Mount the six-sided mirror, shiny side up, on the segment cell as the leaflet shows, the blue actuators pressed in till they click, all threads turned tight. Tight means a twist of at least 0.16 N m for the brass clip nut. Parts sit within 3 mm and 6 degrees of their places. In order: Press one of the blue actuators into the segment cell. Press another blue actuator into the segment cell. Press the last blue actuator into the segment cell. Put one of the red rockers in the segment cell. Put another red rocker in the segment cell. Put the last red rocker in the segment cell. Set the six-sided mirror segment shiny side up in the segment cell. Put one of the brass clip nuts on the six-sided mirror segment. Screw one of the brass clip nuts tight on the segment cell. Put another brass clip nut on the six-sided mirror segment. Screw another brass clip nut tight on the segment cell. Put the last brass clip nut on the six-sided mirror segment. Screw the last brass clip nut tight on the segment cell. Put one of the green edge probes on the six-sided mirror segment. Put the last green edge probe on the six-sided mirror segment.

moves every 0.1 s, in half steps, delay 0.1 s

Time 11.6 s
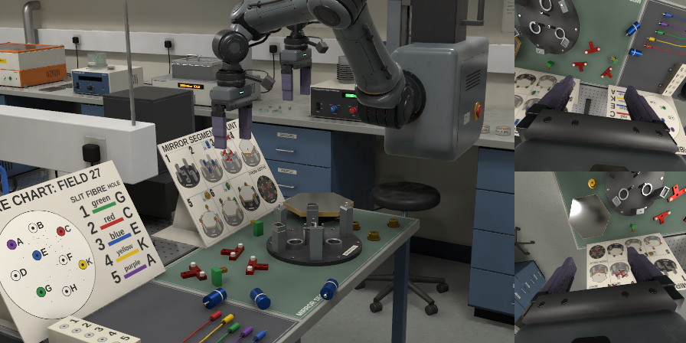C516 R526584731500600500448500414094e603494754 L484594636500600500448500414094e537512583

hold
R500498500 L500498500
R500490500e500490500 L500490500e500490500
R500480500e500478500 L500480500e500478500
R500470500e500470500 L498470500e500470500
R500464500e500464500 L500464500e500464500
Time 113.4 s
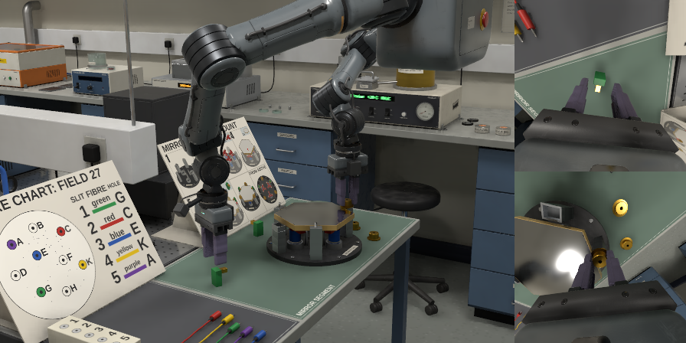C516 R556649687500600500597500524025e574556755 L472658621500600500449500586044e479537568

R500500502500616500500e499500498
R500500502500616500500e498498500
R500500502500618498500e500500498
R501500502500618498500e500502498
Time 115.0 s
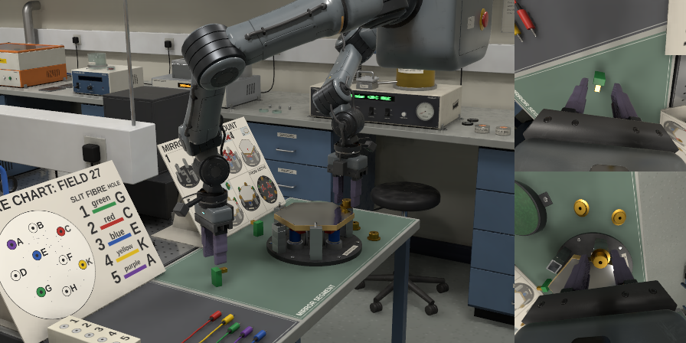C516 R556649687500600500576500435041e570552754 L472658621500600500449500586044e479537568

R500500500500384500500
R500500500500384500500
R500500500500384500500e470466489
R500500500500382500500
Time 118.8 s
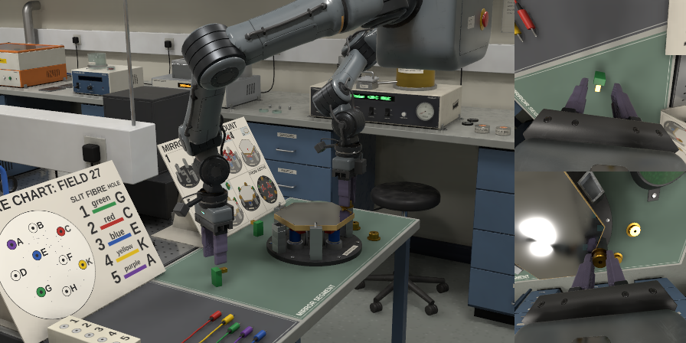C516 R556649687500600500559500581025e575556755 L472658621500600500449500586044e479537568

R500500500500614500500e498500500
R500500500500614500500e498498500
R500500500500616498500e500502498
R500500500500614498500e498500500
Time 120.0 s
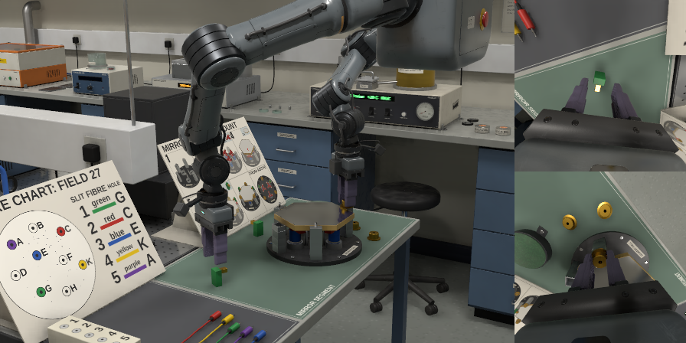C516 R556649687500600500532500405026e574556755 L472658621500600500449500586044e479537567

hold
hold
R500500500500524500500e500500500
R500500500500540500500
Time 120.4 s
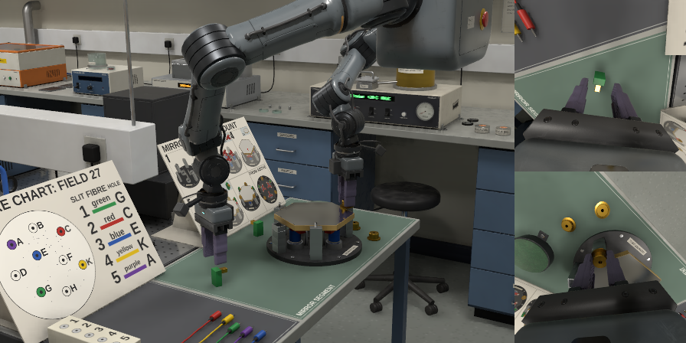C516 R556649687500600500527500404025e574556755 L472658621500600500449500586044e479537568

R500500500500530500500
hold
hold
R500500500500522500500
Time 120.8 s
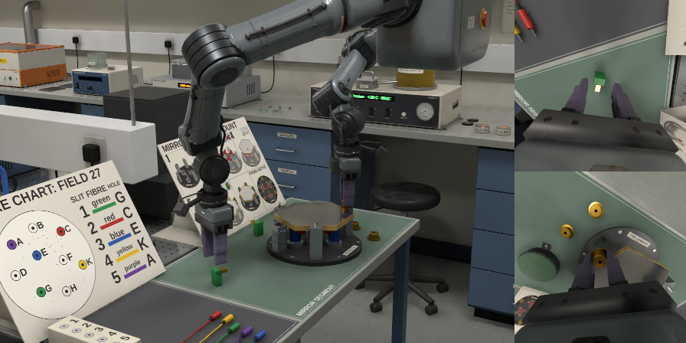C516 R556649687500600500509500400025e575556755 L472658621500600500449500586044e479537568

R500500500500540500500
R500500500500530500500
hold
hold
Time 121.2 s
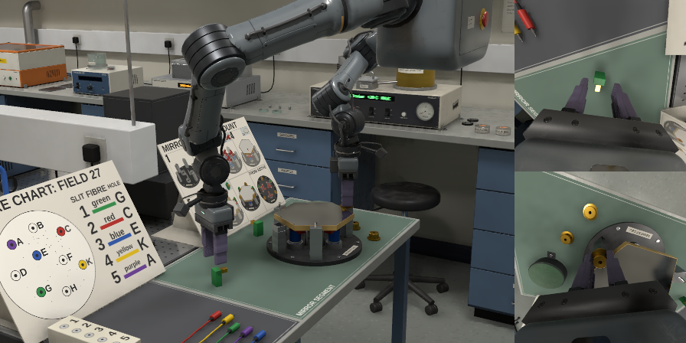C516 R556649687500600500491500400025e576558755 L472658621500600500449500586044e479537568

R500500500500502500516
hold
hold
hold
R500496500
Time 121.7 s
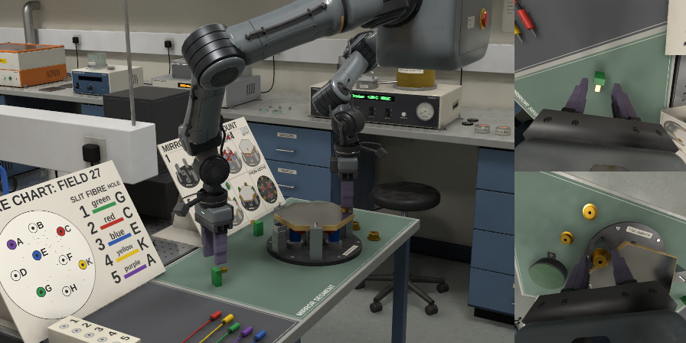C516 R556649687500600500490500400041e576558755 L472658621500600500449500586044e479537568

R500480502500498500500
R503464507500490500500e479464511
R507458522500470500500e474438523
R514460538500446500505e481422535
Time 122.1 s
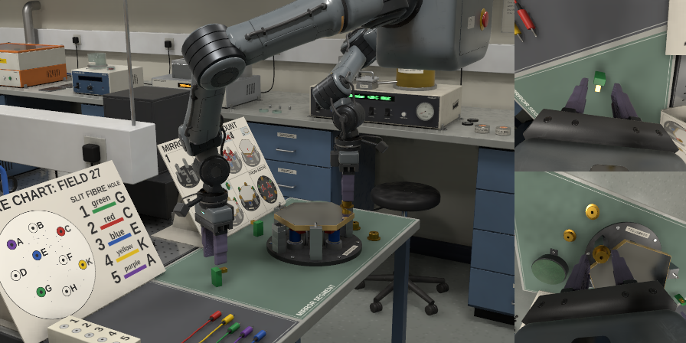C516 R557644688500600500496500400041e574554756 L472658621500600500449500586044e479537568

R522474555500424498500e508432545
R528492564500408498500e534448549
R526508562500410500500e545464546
R522518555500422500500e543476537
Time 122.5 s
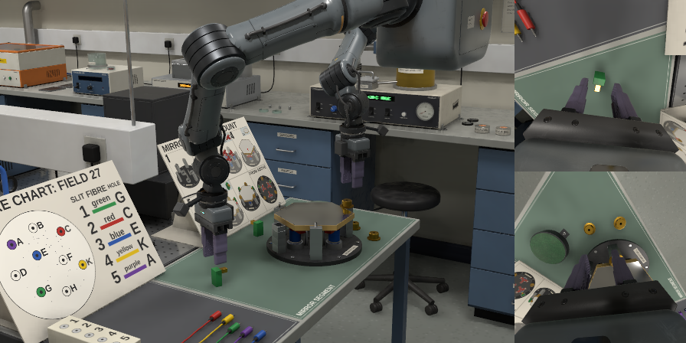C516 R562639700500600500553500415042e575540765 L472658621500600500449500586044e479536568

R515534539500444500500
R509548525500464500500
R506564510500482500500
R501568502500494500500
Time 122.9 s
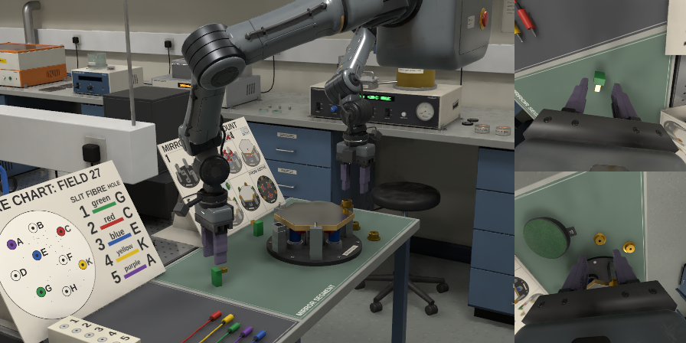C516 R564648708500600500580500441046e583539770 L472658621500600500449500586044e479537568

R502558500
R500540500e498520491
R500520500e495508495
hold
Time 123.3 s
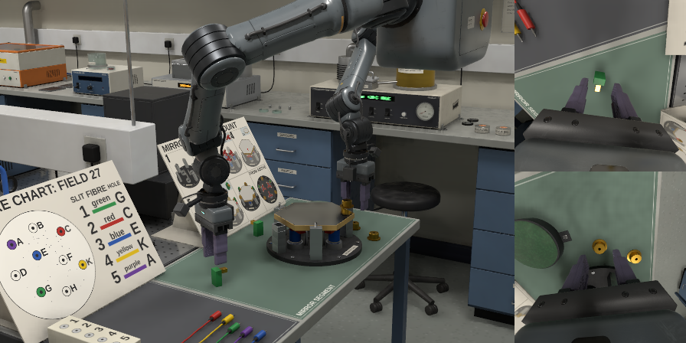C516 R565659708500600500581500442046e583546767 L473658621500600500449500586044e479537568

R500500500
hold
R500502500
R500512500e513514499
R500526500e523528497
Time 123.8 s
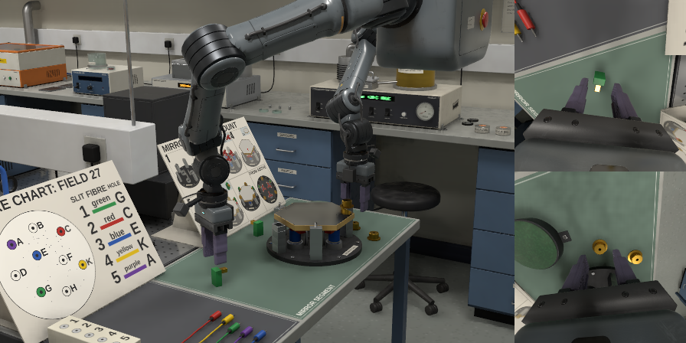C516 R565660708500600500581500442046e583546767 L472658621500600500449500586044e479537567

R500542502
R500552502
R500546500
R500532500500500500460
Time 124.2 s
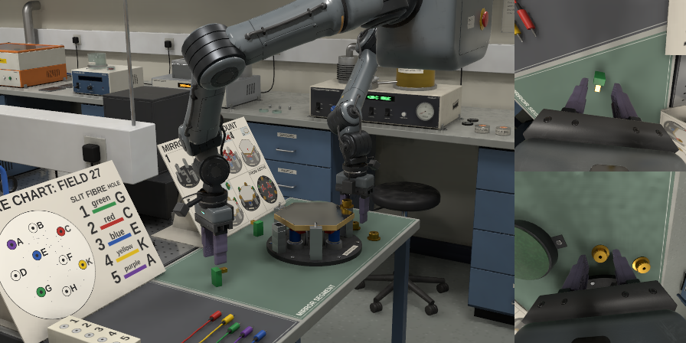C516 R565668708500600500581500442046e586553765 L472658621500600500449500586044e479537568

R500516502500500500460
R500504500500500500460
hold
R500500500500500500465
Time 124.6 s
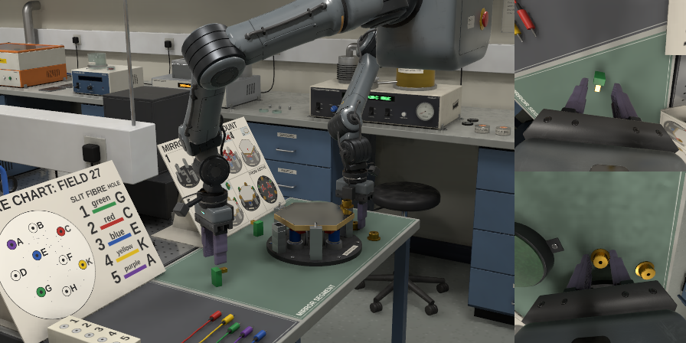C516 R565673709500600500581500442035e586555763 L472658621500600500449500586044e479537568

hold
R500496500
R500478500
R500452502
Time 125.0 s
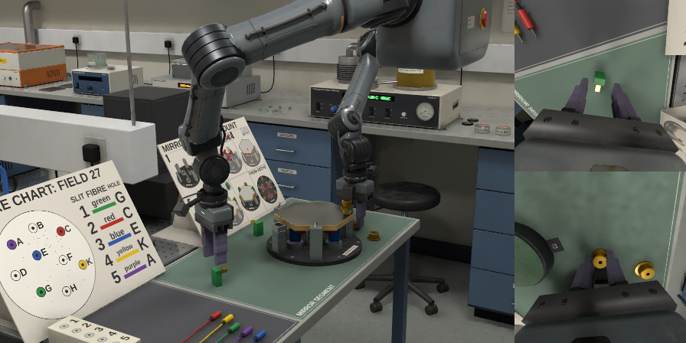C516 R565672708500600500581500442025e586555763 L472658621500600500449500586044e479537568

R500424502e502460525
R498402501e497448528
R496396499500496500500e494444525
R497402497500490500500e490446518
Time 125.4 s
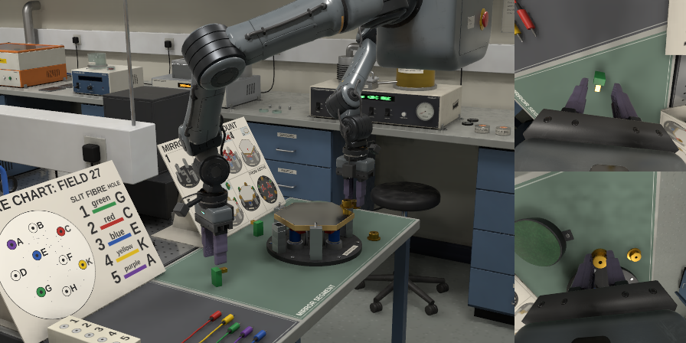C516 R564654709500600500581500442025e587547768 L472658621500600500449500586044e479537568

R489420495500472500500e478452507
R479444493500452498500e466460498
R466468488500430498500e454470485
R457486484500412500500e452478478
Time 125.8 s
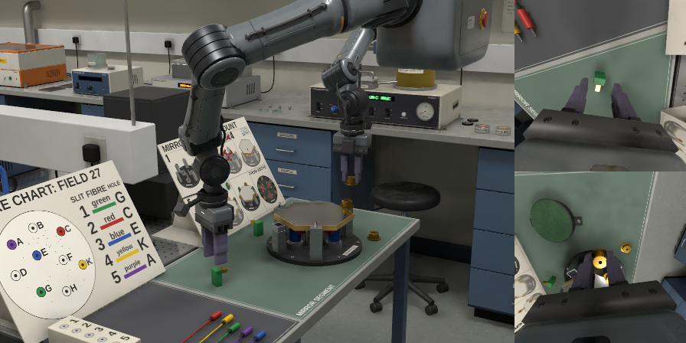C516 R561638707500600500594500466025e583536771 L473658621500600500449500586044e479537568

R455496483500404500500e451482474
R455500483500400500500e451480472
R453500483500398500500e451476472
R453500483500400500500e454478470
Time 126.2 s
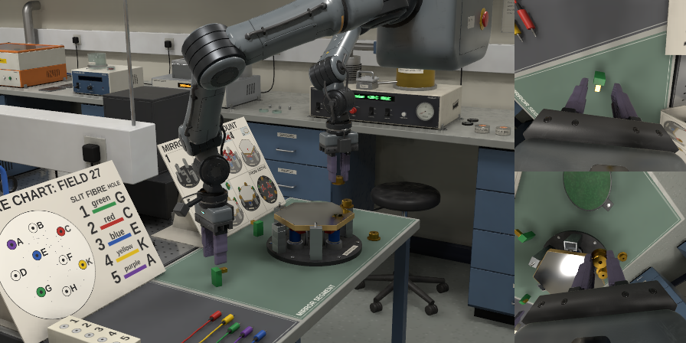C516 R552638704500600500596500529025e572532765 L472658621500600500449500586044e479537568

R453500483500400500500e456478469
R455498483500398500500e458476467
R455498483498398500500e459470466
R455500483498398500500
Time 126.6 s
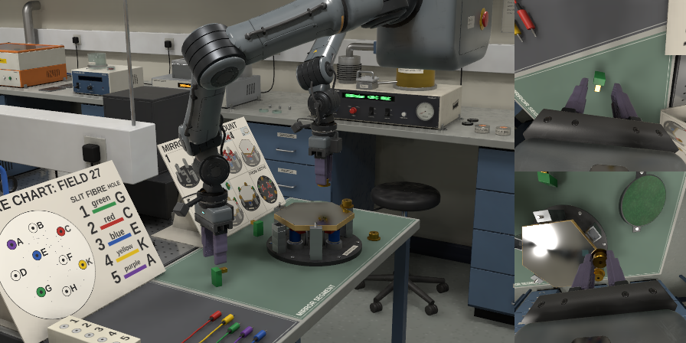C516 R541638700500600500539500592025e562527758 L472658621500600500449500586044e479537568

R453500483500398502500
R453498483500400502500
R455498483500400500500e476494470
R453500483500398500500e483508475
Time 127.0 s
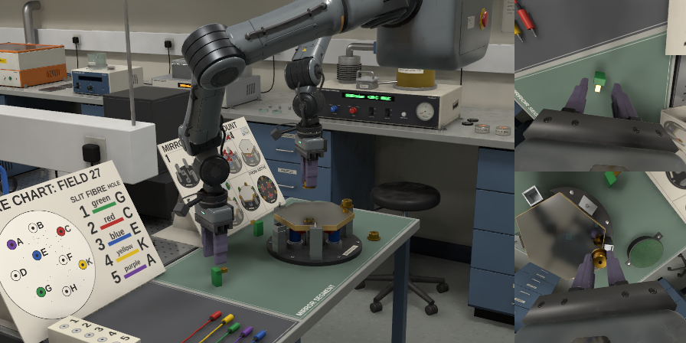C516 R530638696500600500464500593025e553521749 L472658621500600500449500586044e479537568

R453500483500398500500e480502471
R455498483500400500500e477492466
R455498483500398500500e479494466
R455502483500400500500e480498464
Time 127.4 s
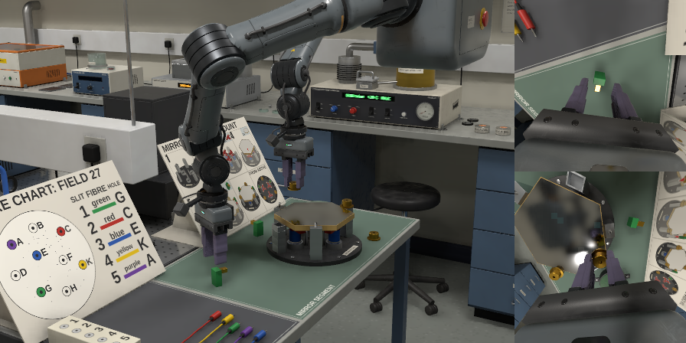C516 R520637692500600500409500542025e549521743 L472658621500600500449500586044e479536568

R461510484498412501500e484508472
R468518488498428501500e489514477
R481526493500456500500e492526480
R491526496500480500500e503534495
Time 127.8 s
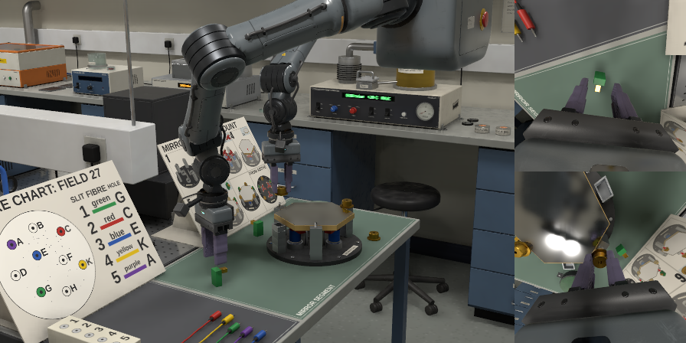C516 R512640689500600500402500483025e545522736 L473658621500600500449500586044e479537568

R498518500
hold
hold
hold
R500502500
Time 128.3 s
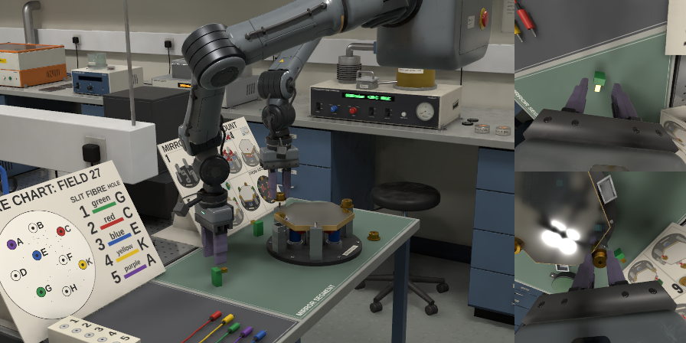C516 R512644689500600500403500478025e546527735 L472658621500600500449500586044e479537568

R500506500
R500510498
R498512500
R498514500
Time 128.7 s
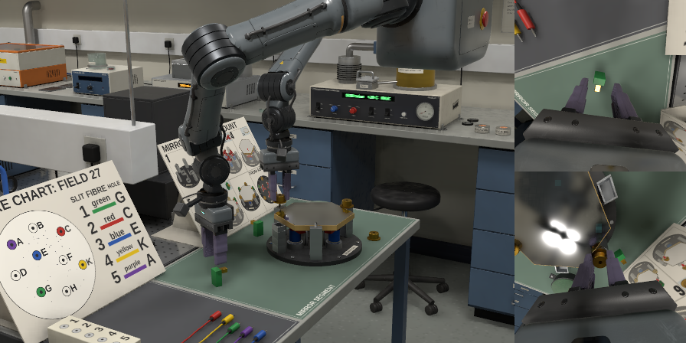C516 R512645689500600500402500478025e546528735 L472658621500600500449500586044e479537568

R500514500
R500512500
R500508500
hold
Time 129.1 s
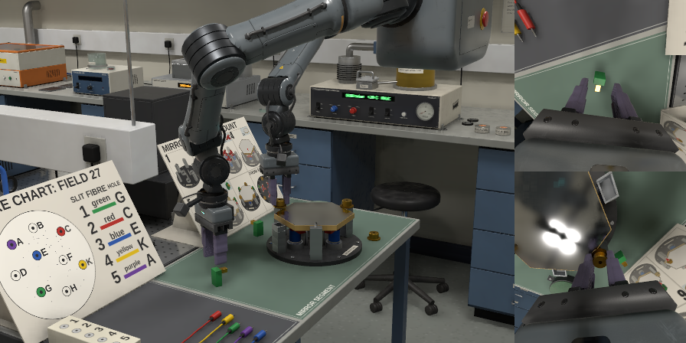C516 R512648689500600500402500478025e546530734 L473658621500600500449500586044e479537568

hold
hold
R500502500502550500500
R500502500502598500500
R500502500500616500500
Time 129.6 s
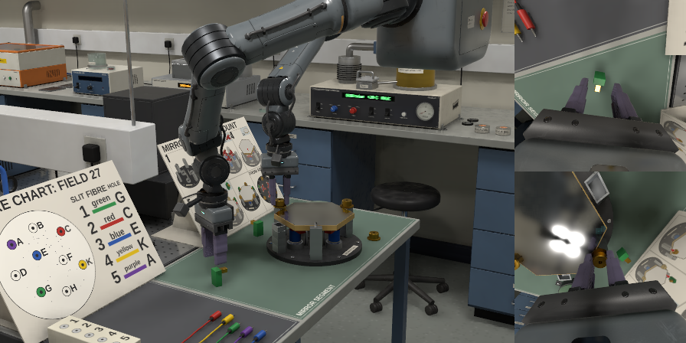C516 R512648689500600501400500503025e546532734 L472658621500600500449500586044e479537568

R500502500498618500500
R500502500500618500500
R500502500500618500500
R500502500500620500500
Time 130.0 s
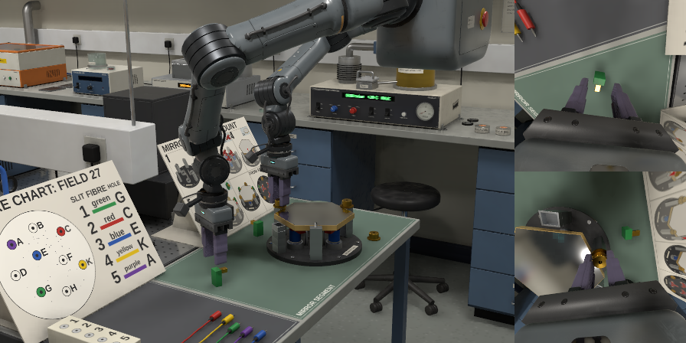C516 R512648689500600500439500579025e551540738 L472658621500600500449500586044e479537568

R500502500500618500500
R500502500500616500500
R500502500500618500500
R500502500500618500500
